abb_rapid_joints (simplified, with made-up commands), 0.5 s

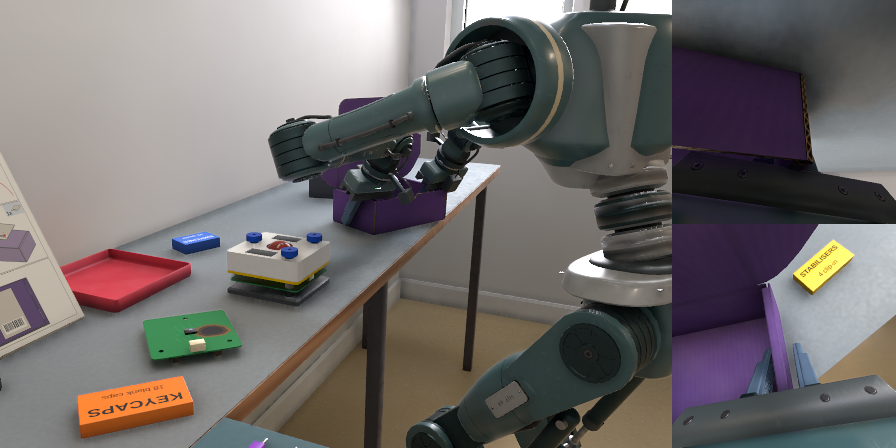R joints 81 37 -106 117 -141 75 -87, 470 -123 25, 54 -4 -84, -2 -100 3, 26. L joints 65 31 -86 110 -144 85 -103, 484 91 21, 51 5 -86, 3 100 7, 18. Torso joints 315. Base. Camera -477 963 372, 73 -63 -27, -65 -76 2
T_ROB_R: MoveAbsJ [81.2,36.7,-106.2,116.9,-140.6,75.5,-86.6], v10, fine, tool0;
T_ROB_R: g_MoveTo 25.8;
T_ROB_L: MoveAbsJ [64.9,31.0,-86.2,109.6,-143.8,85.3,-103.1], v10, fine, tool0;
T_ROB_L: g_MoveTo 17.6;
Set_torso [315.1];
Set_base [0.0,0.0,0.0];

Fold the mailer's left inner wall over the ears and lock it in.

T_ROB_R: MoveAbsJ [81.2,36.7,-106.4,116.9,-141.1,75.5,-86.4], v10, fine, tool0;
T_ROB_L: MoveAbsJ [63.9,33.1,-85.4,111.8,-145.6,82.1,-100.3], v20, fine, tool0;
T_ROB_L: g_MoveTo 9.3;
Set_base [0.0,-0.1,0.0];
